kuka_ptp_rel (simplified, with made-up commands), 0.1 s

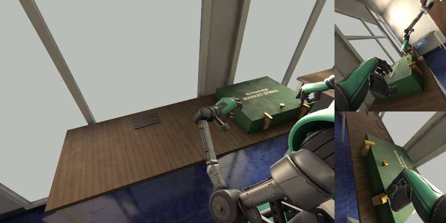R joints 61 92 -74 122 96 -38 -22, 402 -282 124, 4 4 -100, 71 71 6, 0, tips 21 43 80, 17 46 124, 6 43 74, -10 40 66, -22 38 60. L joints 6 37 -1 111 108 -68 -63, 420 136 179, 17 -65 -74, -20 72 -67, 45, tips 15 -17 125, 21 -77 126, 4 -77 125, -12 -77 122, -28 -79 109. Torso joints 325. Base. Camera -63 588 700, 75 -17 -63, -29 -95 -8

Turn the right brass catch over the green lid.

R: PTP_REL {A1 0.04, A2 -0.03, A3 0.08, A4 -0.47, A5 0.59, A6 -0.16, A7 -0.69}
R: SET_index({index_x -0.2, index_y 1.0, index_z 0.4})
L: GRIP(45.1)
